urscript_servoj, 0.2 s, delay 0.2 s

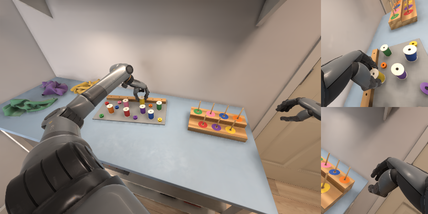R joints 52 35 -28 78 74 -47 -8, 758 -81 179, 23 44 -87, 71 53 46, 23, tips 17 27 123, 25 66 125, 6 66 125, -14 67 121. L joints 6 69 9 82 87 -71 -34, 530 576 73, -1 0 -100, -92 40 1, 29, tips 17 -24 124, 25 -69 125, 6 -69 125, -13 -40 62. Torso joints 583. Base. Head 41 40. Camera 115 56 548, 58 50 -64, 66 -75 0
servoj([0.9120, 0.6166, -0.4815, 1.3625, 1.2893, -0.8285, -0.1382]) # right
rq_move(195) # right
set_thumb([0.017, 0.027, 0.123]) # right
set_index([0.025, 0.066, 0.125]) # right
set_middle([0.006, 0.066, 0.125]) # right
set_ring([-0.014, 0.067, 0.121]) # right
servoj([0.1105, 1.2098, 0.1607, 1.4261, 1.5217, -1.2377, -0.5968]) # left
rq_move(179) # left
set_thumb([0.017, -0.024, 0.124]) # left
set_index([0.025, -0.069, 0.125]) # left
set_middle([0.006, -0.069, 0.125]) # left
set_ring([-0.013, -0.040, 0.062]) # left
set_torso([0.583])
set_base([0.000, 0.000, 0.0000])
set_head([0.7152, 0.6970])

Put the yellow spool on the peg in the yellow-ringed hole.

servoj([0.9130, 0.6162, -0.4818, 1.3616, 1.2889, -0.8288, -0.1378]) # right
set_ring([-0.015, 0.067, 0.121]) # right
servoj([0.1300, 1.2736, 0.1836, 1.4397, 1.5657, -1.2857, -0.5605]) # left
rq_move(219) # left
set_thumb([0.018, -0.029, 0.123]) # left
set_index([0.025, -0.066, 0.124]) # left
set_middle([0.006, -0.066, 0.124]) # left
set_ring([-0.013, -0.041, 0.059]) # left
set_base([0.000, 0.000, 0.0002])
set_head([0.7141, 0.6972])
